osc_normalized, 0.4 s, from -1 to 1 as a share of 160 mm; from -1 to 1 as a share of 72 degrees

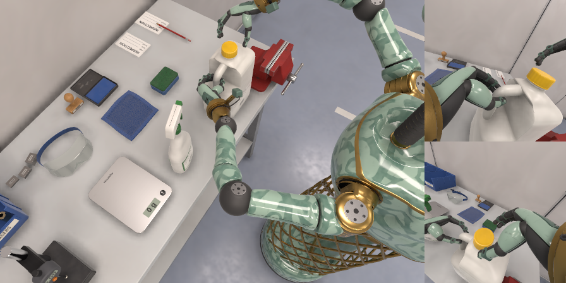R 541 -108 293, -5 49 -87, 100 9 -1, 64, tips 13 1 105, 18 77 105, 3 78 106. L 539 -21 204, 17 -91 -37, -98 -18 0, 18, tips 13 -24 104, 18 -54 105, 4 -56 106. Camera 219 460 969, 26 -36 -90, -83 -55 -2

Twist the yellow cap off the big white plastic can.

[-0.054, 0.025, 0.053, 0.006, -0.002, -0.446, -0.59, 0.000, 0.000, 0.000, 0.000, 0.000, 0.000, 0.000, 0.000, 0.000, -0.004, -0.003, 0.002, 0.000, 0.000, 0.000, 0.91, 0.000, 0.000, 0.000, 0.000, 0.000, 0.000, 0.000, 0.000, 0.000]
